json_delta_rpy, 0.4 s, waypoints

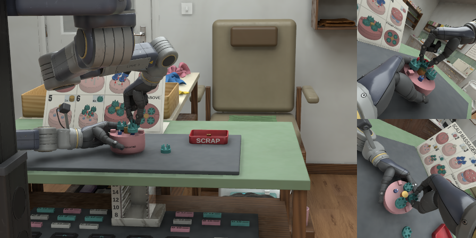R 557 -173 106, -1 2 -100, 69 73 1, 5, tips 15 33 124, 15 62 125, 6 45 62, -10 43 56, -22 41 51. L 534 -153 54, -11 -96 -25, -97 16 -20, 96, tips 15 8 123, 23 -107 124, 5 -103 126, -12 -102 124, -28 -97 106. Base. Camera -1136 -505 485, 97 12 -22, 12 -99 -1

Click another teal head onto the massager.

{"right": {"position": {"x": 0.5, "y": 0.2, "z": -13.1}, "rotation": {"roll": -0.1, "pitch": 0.3, "yaw": 0.1}, "grip": 0.00, "thumb": {"thumb_x": 2.3, "thumb_y": 20.8, "thumb_z": -8.2}, "index": {"index_x": 3.9, "index_y": -21.9, "index_z": -9.3}, "middle": {"middle_x": -0.1, "middle_y": 0.0, "middle_z": 0.0}, "ring": {"ring_x": -0.1, "ring_y": 0.3, "ring_z": -0.2}, "little": {"little_x": 0.4, "little_y": 0.0, "little_z": 0.0}}, "left": {"position": {"x": 0.0, "y": -0.8, "z": -4.5}, "rotation": {"roll": 0.3, "pitch": 1.0, "yaw": -0.1}, "grip": 0.87, "thumb": {"thumb_x": -2.3, "thumb_y": -10.0, "thumb_z": 0.8}, "index": {"index_x": -4.7, "index_y": 7.7, "index_z": 2.5}, "middle": {"middle_x": -0.1, "middle_y": 14.3, "middle_z": 0.3}, "ring": {"ring_x": 0.1, "ring_y": 4.9, "ring_z": 0.6}, "little": {"little_x": -0.4, "little_y": -1.2, "little_z": -1.0}}}
